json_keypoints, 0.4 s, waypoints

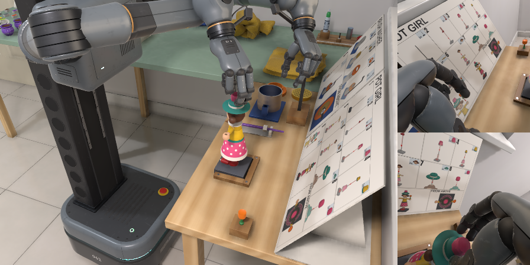R 565 -92 239, 0 0 -100, 74 -67 0, 32, tips 17 22 123, 26 71 124, 6 71 124, -13 41 66. L 641 133 190, -23 -31 -92, -81 59 0, 30, tips 17 -14 124, 26 -78 125, 6 -44 75, -13 -41 66. Base. Camera 836 -779 680, -39 70 -60, 88 46 -3
{"right": {"points": [564.9, -92.0, 358.8, 545.4, -74.8, 238.7, 584.2, -109.8, 238.8], "thumb": [16.6, 22.3, 122.9], "index": [25.7, 71.1, 124.5], "middle": [5.6, 71.0, 124.3], "ring": [-13.1, 40.5, 66.3]}, "left": {"points": [668.3, 170.6, 300.4, 620.5, 147.7, 189.9, 660.9, 118.4, 189.8], "thumb": [16.5, -14.5, 123.5], "index": [26.4, -78.2, 125.1], "middle": [5.6, -43.6, 74.7], "ring": [-13.1, -40.5, 66.2]}, "base": [0.0, 0.0, 0.000]}

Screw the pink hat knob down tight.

{"right": {"points": [563.4, -92.0, 359.3, 542.9, -87.2, 239.3, 584.0, -96.2, 239.3], "thumb": [16.6, 26.2, 122.9], "index": [25.5, 64.5, 124.5], "middle": [5.6, 64.4, 124.3], "ring": [-13.2, 40.5, 66.7]}, "left": {"points": [667.8, 169.8, 301.0, 619.9, 147.2, 190.4, 660.7, 117.6, 190.3], "thumb": [16.6, -14.4, 123.5], "index": [26.5, -78.2, 125.0], "middle": [5.6, -43.6, 74.8], "ring": [-13.2, -40.5, 66.3]}, "base": [0.1, 0.0, 0.000]}
